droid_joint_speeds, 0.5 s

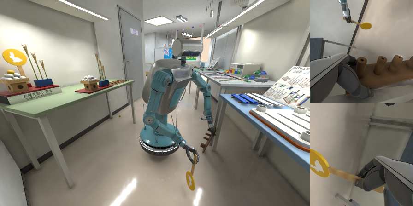R joints 10 17 -38 79 -83 -34 34, 460 -209 313, 59 -59 -54, 65 75 -11, 2, tips 15 37 124, 21 54 126, 4 54 126. L joints 64 46 -117 64 -108 -29 135, 489 312 282, 48 10 -87, -28 96 -4, 71, tips 14 -5 125, 20 -94 125, 4 -87 126. Torso joints 19. Base. Camera 614 -874 1036, -57 73 -37, 79 61 -1

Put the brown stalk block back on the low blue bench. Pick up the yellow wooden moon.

[0.00, 0.00, 0.00, 0.00, 0.00, 0.00, 0.00, 1.00, 0.001, -0.002, 0.000, 0.000, 0.000, 0.000, 0.001, -0.002, -0.002, 0.04, -0.02, -0.05, -0.03, -0.05, 0.01, 0.11, 0.42, 0.001, -0.005, -0.001, 0.001, 0.002, -0.001, 0.001, 0.003, 0.000, 0.000, 0.000, 0.000, 0.000]
